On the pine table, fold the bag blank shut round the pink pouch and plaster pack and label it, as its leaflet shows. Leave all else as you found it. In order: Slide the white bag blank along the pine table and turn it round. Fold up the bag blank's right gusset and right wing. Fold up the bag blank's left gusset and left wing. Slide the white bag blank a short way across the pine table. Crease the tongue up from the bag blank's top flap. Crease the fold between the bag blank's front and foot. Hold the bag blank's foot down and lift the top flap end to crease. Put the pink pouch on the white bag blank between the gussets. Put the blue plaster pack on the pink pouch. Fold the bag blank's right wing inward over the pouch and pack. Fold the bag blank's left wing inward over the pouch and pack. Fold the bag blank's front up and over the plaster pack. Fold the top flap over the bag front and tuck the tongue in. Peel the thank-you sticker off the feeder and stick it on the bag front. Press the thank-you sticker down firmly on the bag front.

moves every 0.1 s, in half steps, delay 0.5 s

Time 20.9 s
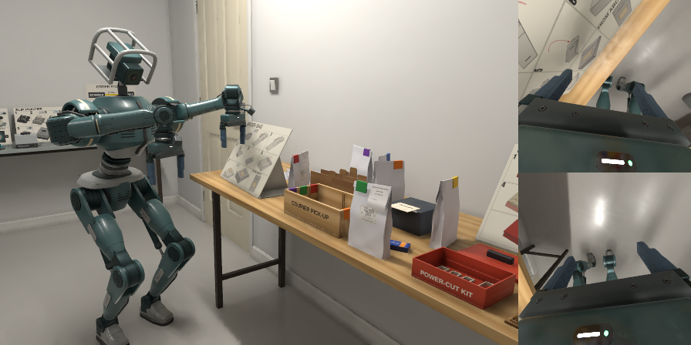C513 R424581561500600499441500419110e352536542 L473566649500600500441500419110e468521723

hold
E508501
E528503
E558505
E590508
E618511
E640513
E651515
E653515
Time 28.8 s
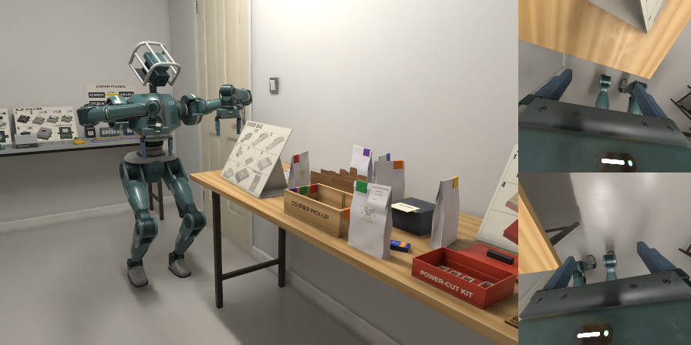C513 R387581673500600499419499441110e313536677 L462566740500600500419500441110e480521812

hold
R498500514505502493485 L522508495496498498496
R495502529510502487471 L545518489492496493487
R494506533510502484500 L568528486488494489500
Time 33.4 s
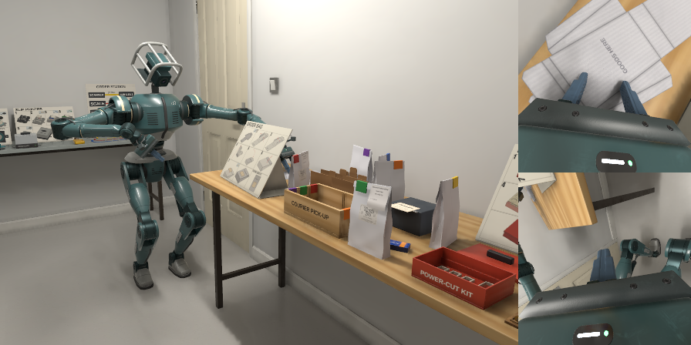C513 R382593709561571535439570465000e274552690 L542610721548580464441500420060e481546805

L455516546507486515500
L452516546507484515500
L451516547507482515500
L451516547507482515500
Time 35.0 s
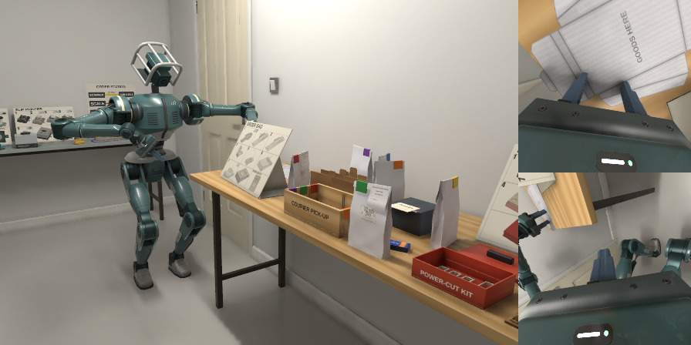C513 R382592709561571535439570465000e274552690 L505611757526596494479500402060e482541833

hold
L497496503501500504500
L503482495501504504505
L527478463502518506500
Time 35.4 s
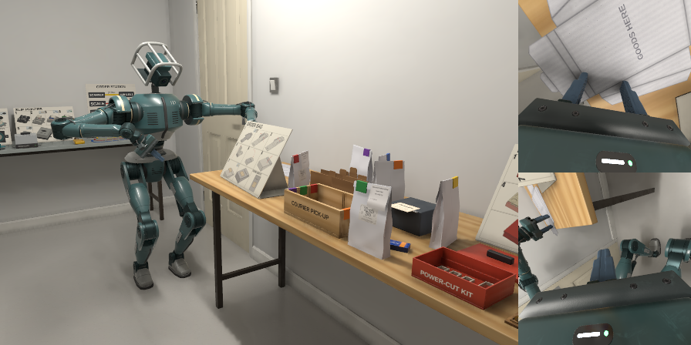C513 R383593709561571535439570465000e274552690 L502611760522598496483500401060e482540834

L544486436506534513509
L554494421508542517500
L559496417507544515505
L551498426504540512500
L542498441503532510500
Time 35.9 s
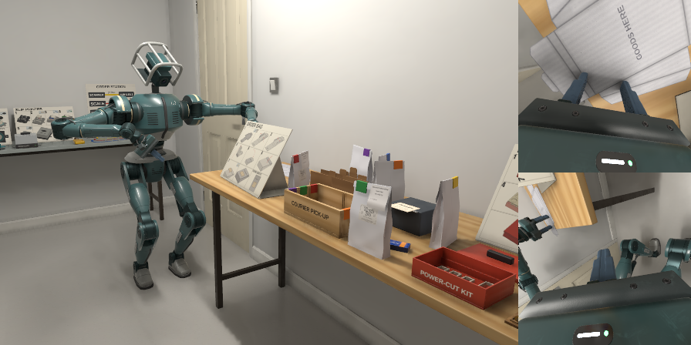C513 R383592709561571535438570465000e274552690 L504608757519598496477501403065e483539831

L535500451505526509500
L526510462502520506500
L515524477501512502500
L509528492500506500500
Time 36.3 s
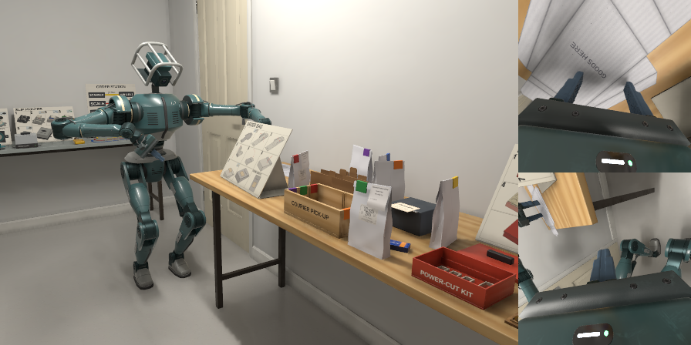C513 R383592709561571535438570465000e274552690 L516607740506600498449501414075e482541808

L506522498500502500500
L503512500
hold
hold
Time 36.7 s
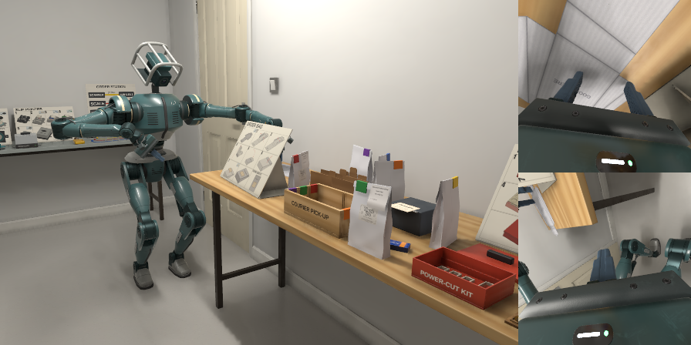C513 R383593709561571535438570465000e274552690 L521609732500600500437500423075e476544790

hold
hold
L491508518500494500500
L481508533500486500500
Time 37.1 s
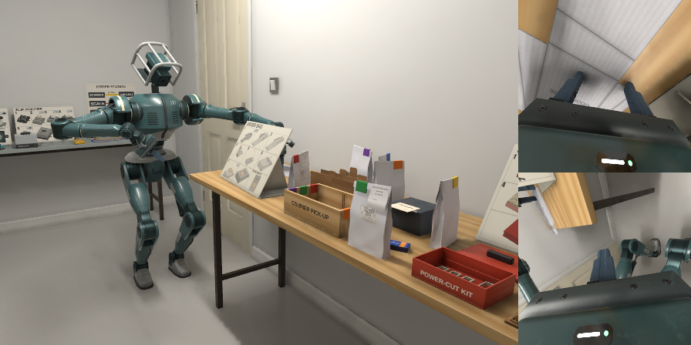C513 R382592709561571535439570465000e274552690 L522612731500600500435500424075e474546788

L474510547500482500500
L468510549501480502500
L464510547500478503500
L461510541500476503500
L459510538501474502500e510492551
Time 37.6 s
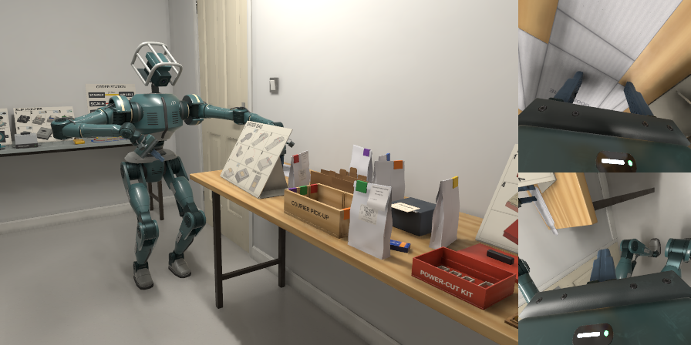C513 R383593709561571535438570465000e274552690 L520612733501600500438500422075e478545795

L455510534501470502500e506490549
L453510525500470503500
L453510518500472503500
L448510503500472503500
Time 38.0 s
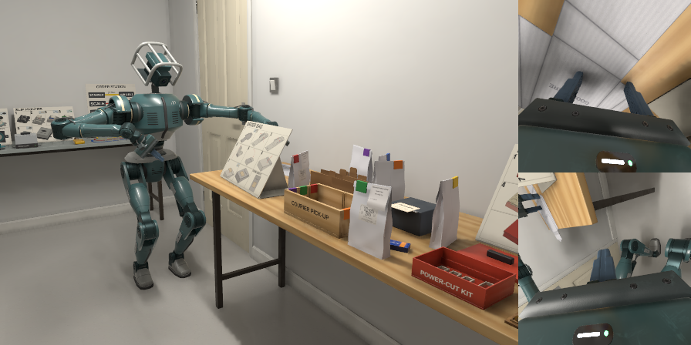C513 R383592709561571535439570465000e274552690 L513612743501600499452500412075e482543810

L444510491500470503500
L443510484500472503500
L442510482500472503500
L441510481498472501500
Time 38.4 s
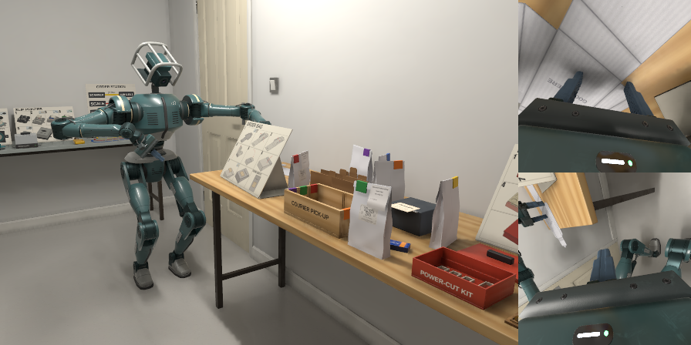C513 R383592709561571535439570465000e274552690 L505612747501600500468500405075e483541818

L442510482498472501500
L449510484500474503500
L459510487500480503500
L474510493498488501500
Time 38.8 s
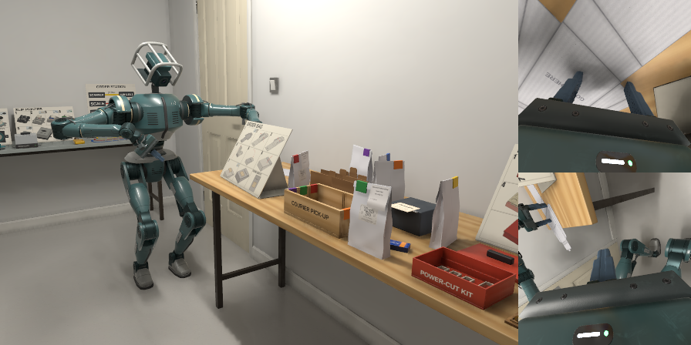C513 R383593709561571535438570465000e274552690 L494612745501600500488500401075e483541817

hold
hold
hold
hold
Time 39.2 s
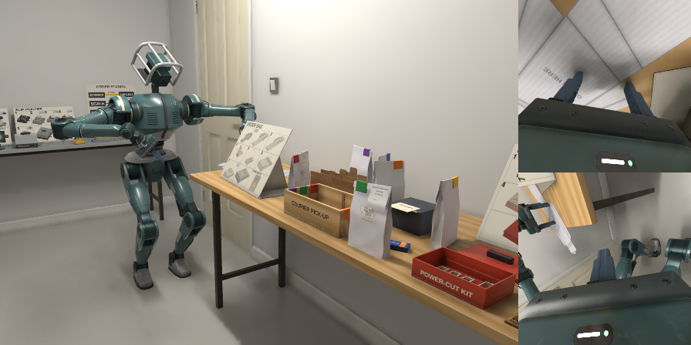C513 R383592709561571535438570465000e274552690 L484612741500600500507500400075e483541814

L496496501500502500500
L494486502500506500500
L494484502498520501500
L494492505498536501500
L493500503500546500500e501490504
L491500505500546500500e500494500
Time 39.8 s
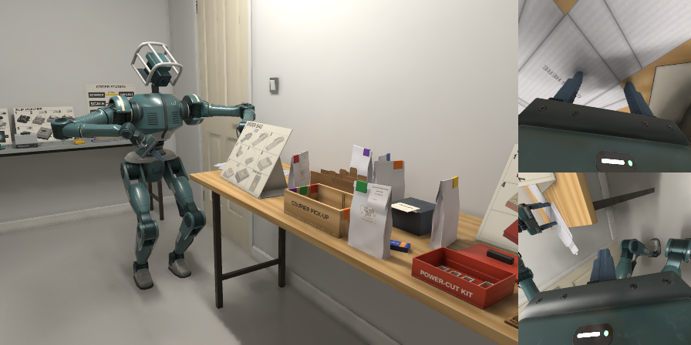C513 R383593709561571535438570465000e274552690 L482612741500600500510500400075e483541814

L493498503500544500500e501496504
L494502505500540500500
L494506502500530500500
L496512501500516500500
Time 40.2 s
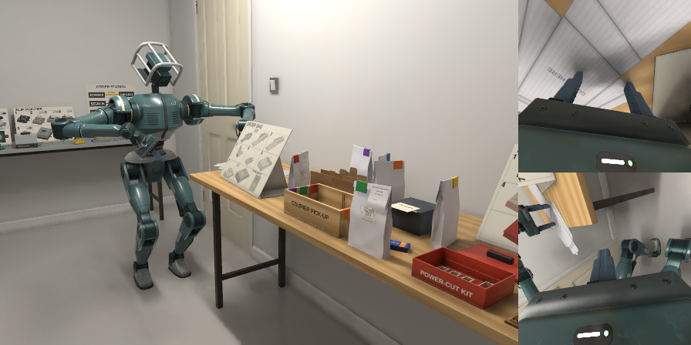C513 R383592709561571535438570465000e274552690 L480610741500600500485500401075e483540815

L498516501500506500500
L500518500500502500500
L502512499
hold
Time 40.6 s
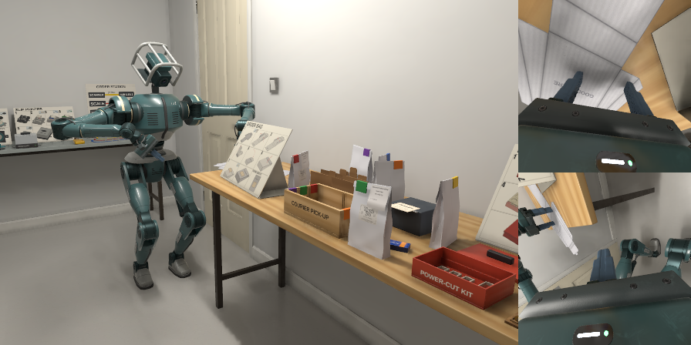C513 R383593709561571535438570465000e274552690 L479610742500600500459500409075e483540816

hold
hold
hold
L497512497500490500500
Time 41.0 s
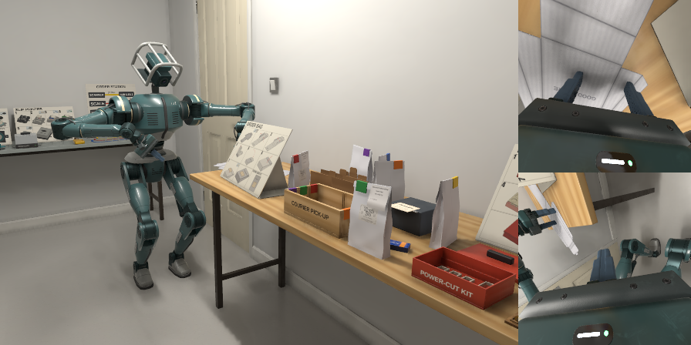C513 R382592709561571535439570465000e274552690 L478612742500600500454500411076e483540815

L495510494500478500500
L492510493500474500500
L491510492500472500500
L491510492500472500500
L492510493500472500500
L492510493500470500500
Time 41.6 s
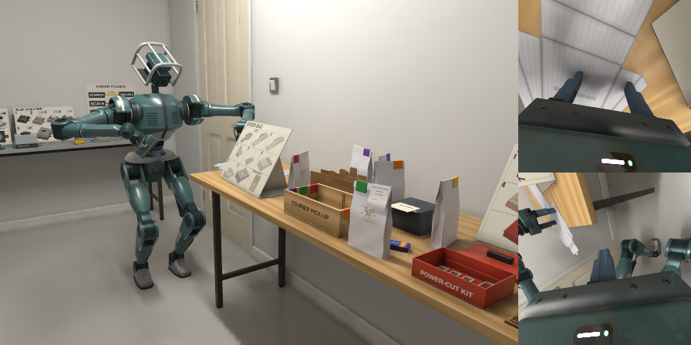C513 R383592709561571535439570465000e274552690 L478612742500600500459500409075e483540815

L492510493498470501500
L493510495498474501500
L492510496498478501500
L493510498498486501500
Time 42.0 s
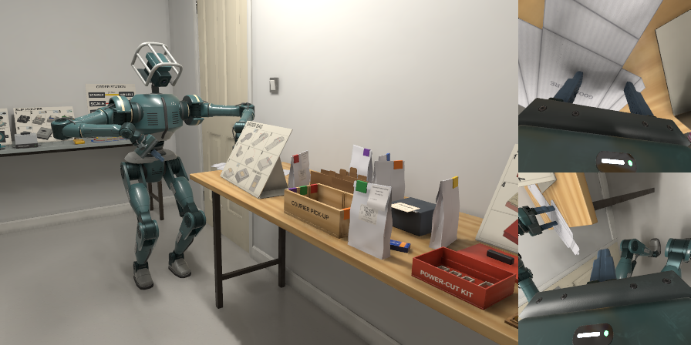C513 R383592709561571535438570465000e274552690 L476612740501600500477500403075e482541813

hold
L497510500
hold
hold
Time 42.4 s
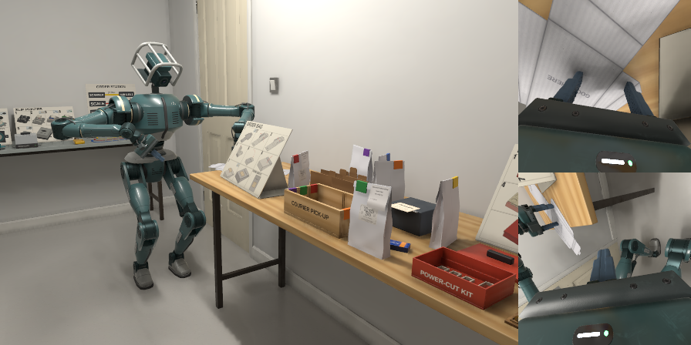C513 R383592709561571535438570465000e274552690 L475612739501600500495500400075e482541812

L497510500501496502500
L497512500
hold
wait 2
L496512498501490502500
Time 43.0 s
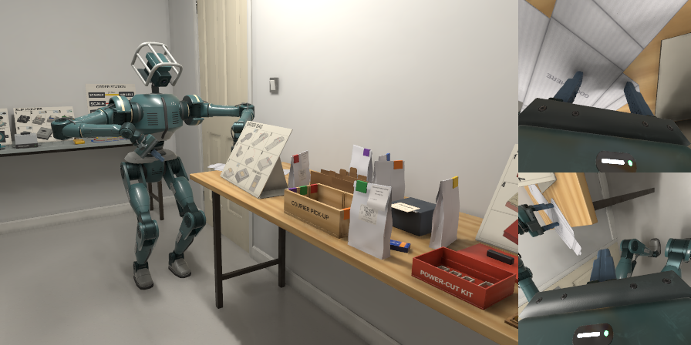C513 R383592709561571535438570465000e274552690 L475612739500600500499500400075e482541812

L492512496501478502500
L491512495503472500500
L491512495503472500500
L491512495501472502500
L492512496501472502500
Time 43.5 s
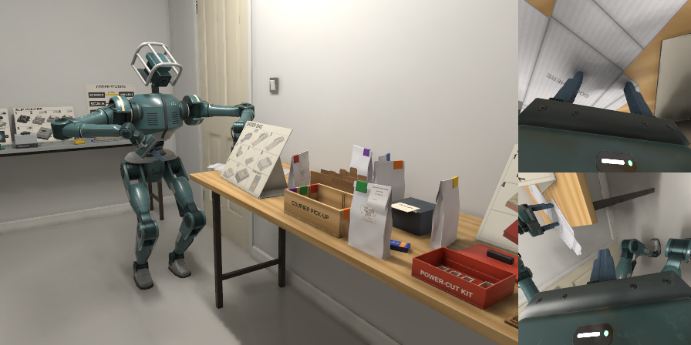C513 R383592709561571535439570465000e274552690 L475612738500600500502500400075e482541811

L491512495501474502500
L492512496501478502500
hold
hold
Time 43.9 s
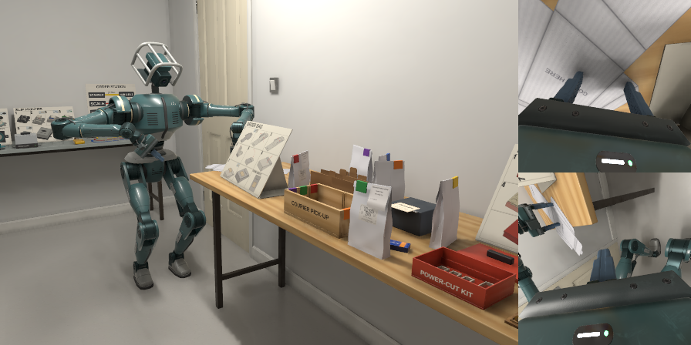C513 R382592709561571535439570465000e274552690 L473612737500600500519500402075e482541810

hold
hold
hold
L483512495501486502500
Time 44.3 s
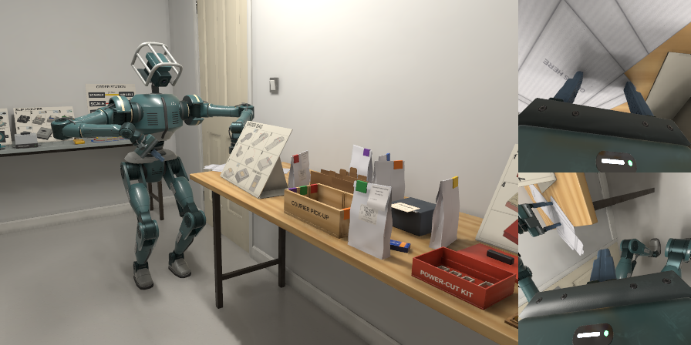C513 R383592709561571535439570465000e274552690 L472612736500600500535500406075e482542809

L468512489501476502500
L462512487501472502500
L459512487501470502500
L459512487501470502500e493502472
L457512485501472502500e493498472
L455520485504472502500
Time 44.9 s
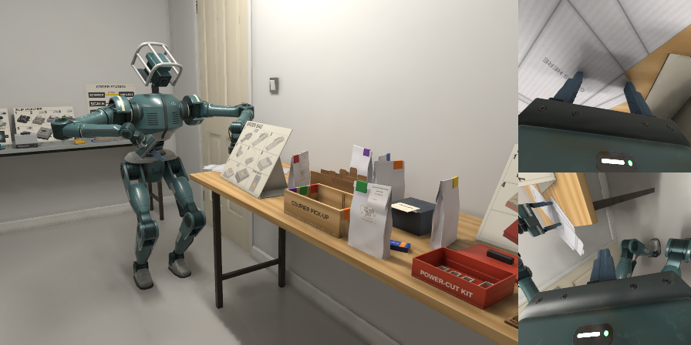C513 R383592709561571535438570465000e274552690 L469612735500600500543500410075e481542807

L454512481501470502500
L448512477501472502500
L453512476501472502500
L458512480501474502500
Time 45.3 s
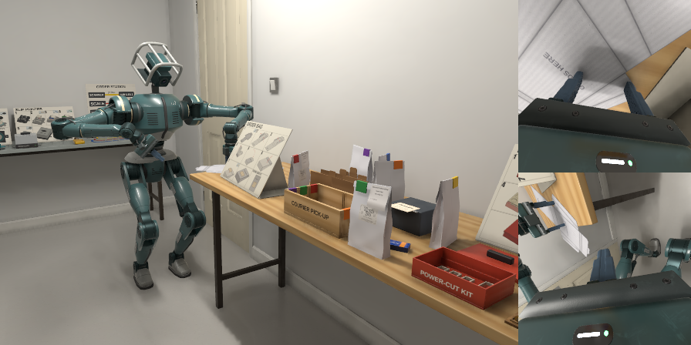C513 R382592709561571535439570465000e274551690 L461612732500600500561500421075e480541803

L465514485501480502500
L477512490501488502500
hold
hold
